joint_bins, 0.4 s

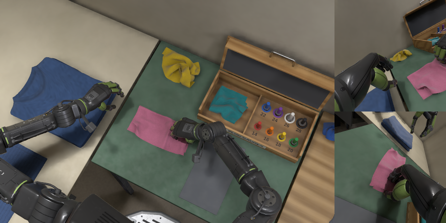R joints 72 19 -95 74 104 -45 -49, 481 36 856, 1 2 -100, -2 100 2, 33, tips 15 23 125, 21 71 125, 4 71 125, -13 72 122, -28 74 110. L joints 17 82 -39 118 29 -18 64, 476 302 970, 35 -31 -88, -91 12 -40, 36, tips 15 -21 124, 21 -72 126, 4 -72 125, -12 -73 121, -28 -75 109. Torso joints 473. Base. Camera 84 -174 2371, 29 19 -94, 45 -89 -4

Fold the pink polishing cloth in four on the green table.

131 125 125 126 125 125 134 89 128 128 127 128 128 128 128 128 128 128 128 128 128 128 128 128 128 128 128 128 128 128 97 128 128 128 128 128 128 128 128 128 128 128 128 128 128 128 128 128 128 128
